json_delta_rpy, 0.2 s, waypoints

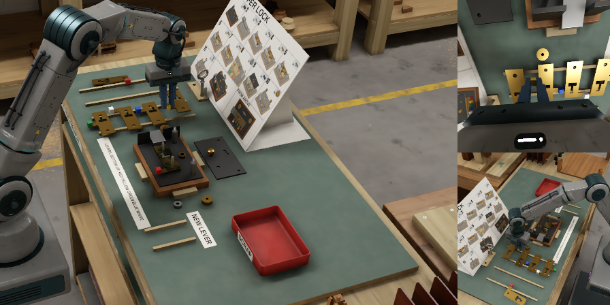R 551 236 950, 0 -1 -100, -100 4 0, 11. Base. Camera -87 -1337 2104, 37 70 -61, 90 -43 6

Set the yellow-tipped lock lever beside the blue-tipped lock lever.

{"arm": {"position": {"x": 1.1, "y": 2.7, "z": -23.2}, "rotation": {"roll": 0.2, "pitch": -0.4, "yaw": 0.0}, "grip": 0.00}}
